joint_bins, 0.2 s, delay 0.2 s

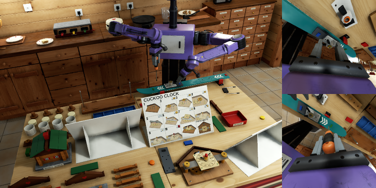R joints 126 38 78 118 87 106 -26, 365 -84 289, 0 0 -100, 93 -38 0, 33. L joints 109 55 64 127 -42 -70 -43, 333 91 138, -25 -41 -88, 85 -52 0, 42. Torso joints 738. Base. Camera 1873 190 1078, -79 -21 -57, -22 97 -6

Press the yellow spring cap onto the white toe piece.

127 128 128 128 127 127 129 1 129 155 126 123 119 120 141 115 130 128 128 128
